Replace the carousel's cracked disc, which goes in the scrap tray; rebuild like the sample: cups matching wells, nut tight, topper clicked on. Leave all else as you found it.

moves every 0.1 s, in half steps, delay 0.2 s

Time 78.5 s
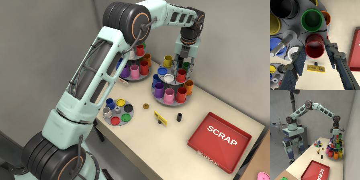C551 R546666414500600500592500462041e491562355

R500488500
R498474498
R487462495
R466460487
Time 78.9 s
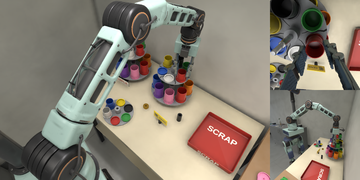C551 R546664414500600500592500462041e491562355

R435470475
R411484466
R395498459
R395510459500496500500
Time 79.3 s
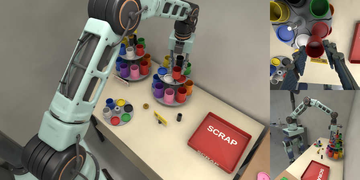C551 R533657409500600500592500462041e482548349

R393520458498482500500
R397524459498468500500
R395532461498462502500
R397534461498462502500
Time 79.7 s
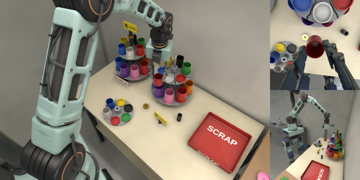C551 R510661400501600500597499474041e471537343

R399540461498460502500
R400546462498460502500
R404552464498466500500
R406556465500474500500e467504515
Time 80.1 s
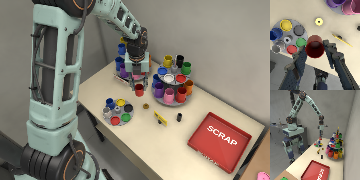C551 R488670392500600500600500503041e465533340

R413562466
R417568467
R429566473
R440560478
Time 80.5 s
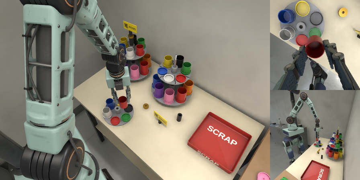C551 R471682385501600500599499515041e459534343

R457546483
R477528489
R491512496
hold
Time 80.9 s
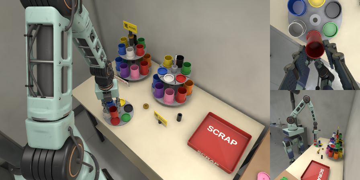C551 R459693381500600500599500515041e454540351

R500500502500498500500
hold
R500502500
R500510500
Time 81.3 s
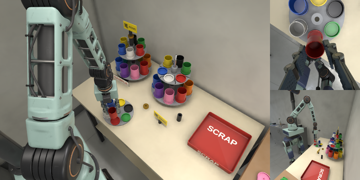C551 R459694380500600500599500515041e454541352

R500520500
R502536500
R504548499
R502546498
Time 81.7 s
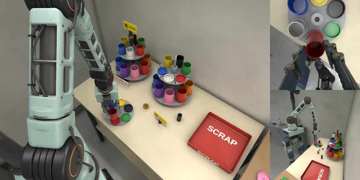C551 R459699380500600500599500515041e454545356

R500538500
R500526500
R500518500500500500512
R500510500
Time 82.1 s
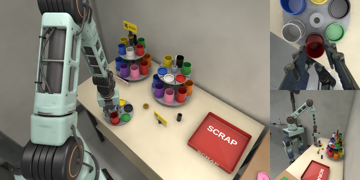C551 R459707380500600500599500515041e456552361

R500506500
hold
hold
R500500500
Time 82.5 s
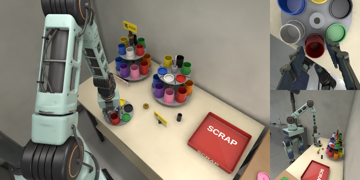C551 R459709380500600500599500515053e456553362

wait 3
R500486500
R500468500
R505444505
R515424513
R535414529
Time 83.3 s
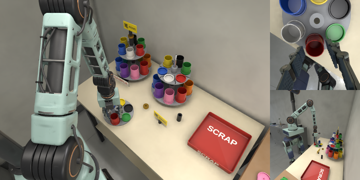C551 R459706380500600500599500515053e456550360

R553412544
R565418555498496500500
R572426560498490500500
R577434563500482500500
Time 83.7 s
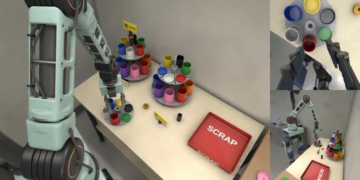C551 R468685388500600500599500516053e459537347

R580440566500474500500
R582446566500470500500e533512503
R582450568500470500500
R585452572502470500500
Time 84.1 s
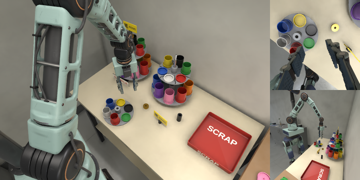C551 R485671401500600499595500531053e467538345

R587458571502470500500
R587464571500470500500
R588468573500470500500
R590474575502470500500
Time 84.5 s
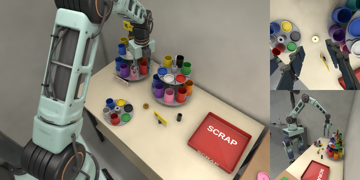C551 R503661417500600499585501552053e477546349

R590480577504472499500
R583492570502476500500
R571500562502482498500
R551504546
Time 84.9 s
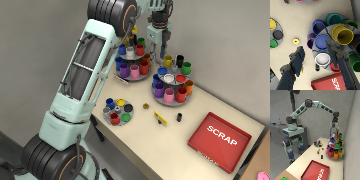C551 R520655431499600499574501568053e485558356

R533506530
R518504515
R506502507502498500500
hold
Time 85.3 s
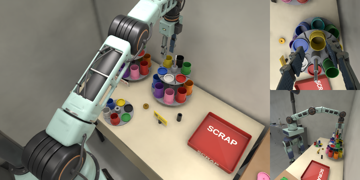C551 R532656440500600499568501573053e491578363

hold
R502508502
R502518500
R502530500
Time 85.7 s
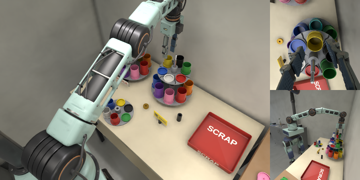C551 R532656441500600500567500574053e491580364

R500538500
R500534500
R500522500500502500486
R500510500
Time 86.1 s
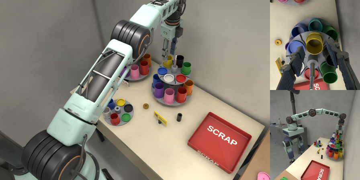C551 R533663441500600500567500574053e492582364

R500506500
hold
hold
hold
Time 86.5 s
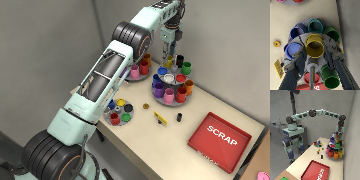C551 R533665441500600500568500573041e492583364

R500490500
R498476498
R487462495
R471458488
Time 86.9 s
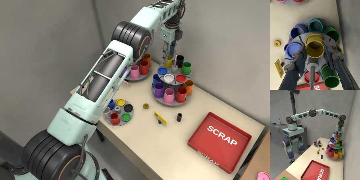C551 R533663441500600500568500573041e492581364

R442468476
R416486461500502500500
R404504455500514500500
R400518454498532500500e442426478
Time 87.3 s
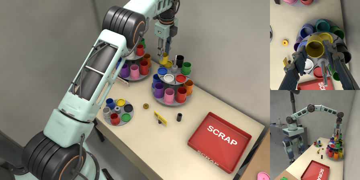C551 R521657436500600500568500573041e486563359

R402530454498552500500e438442487
R402538454498566500500e438454489
R404546453498574500500e439468495
R409550456498574500500e441478501
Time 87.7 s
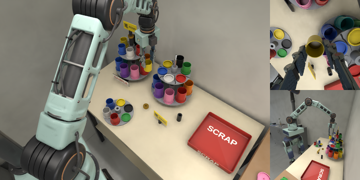C551 R500663426501600500589499545041e473549354

R411558460498574502500e442488508
R418562463500572500500
R422570464500572500500
R430572468500568500500
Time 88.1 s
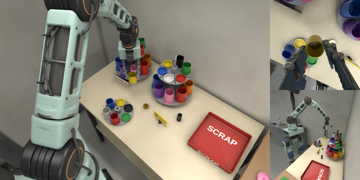C551 R481675417500600500600500491041e460546356

R445566475500554500500
R455562479498540500500
R470544486500520500500
R482528492500508502500
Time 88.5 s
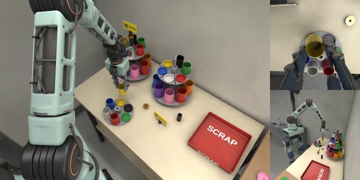C551 R468690411500600500587499451041e451550361

R491512496
hold
hold
R500500500
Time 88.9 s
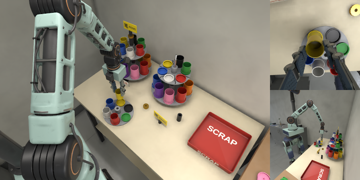C551 R465694410500600500585500448041e450552362

R500502500
R500510500
R500520498
R500536498
R498546498
R498546498
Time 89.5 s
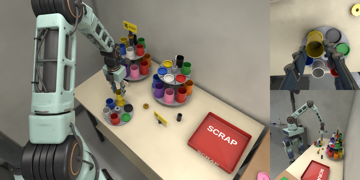C551 R465697410500600500586500448041e451555364

R500536498
R500526500
R500518500500500500512
R500510500
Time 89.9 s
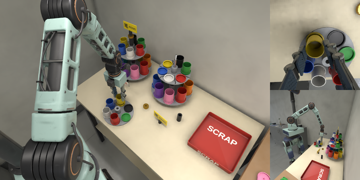C551 R465706409500600500586500448041e452561368

R502506500
hold
R500500500
hold
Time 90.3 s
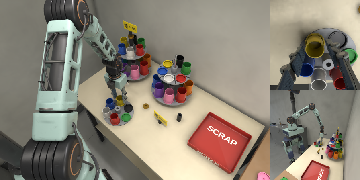C551 R465708410500600500586500448053e452562369

hold
R500486500
R502470500
R504442501
R511418506
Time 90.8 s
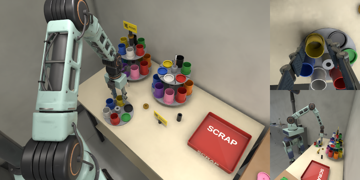C551 R465707410500600500586500448053e452561368

R530406514502496498500
R548402522503494497500
R562410531503490497500
R573416542505488497500
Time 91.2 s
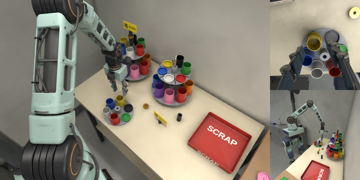C551 R469688412501600501587500450053e452548359

R578428547505488497500
R583434553507486496500
R587440559507486496500
R585448559507488496500e534518507
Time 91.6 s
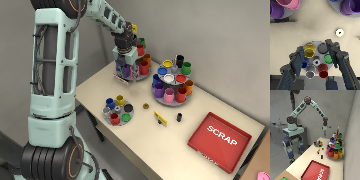C551 R485670421503600506591500458053e460544354

R590454558509488496500e539524510
R596458557509488496500e547528510
R604464547510486498500e555534510
R608474536508486498500e561538507
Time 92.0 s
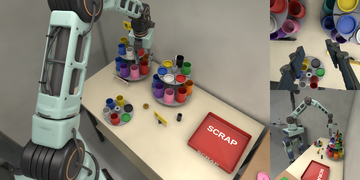C551 R505659434504599512594500467053e469549356

R613482522509488496500
R612492508510490498500
R608502497506494499500
R592510492504496499500
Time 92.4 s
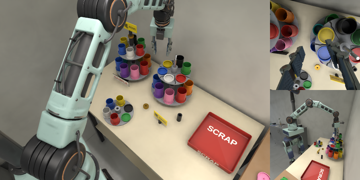C551 R525654440504598517597500475053e479556357

R563514497
R539512500
R517508502
R507502503
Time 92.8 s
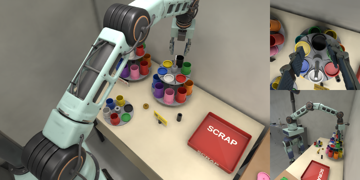C551 R546655439504598520598501479053e492566357

hold
hold
R498508500
R498518498
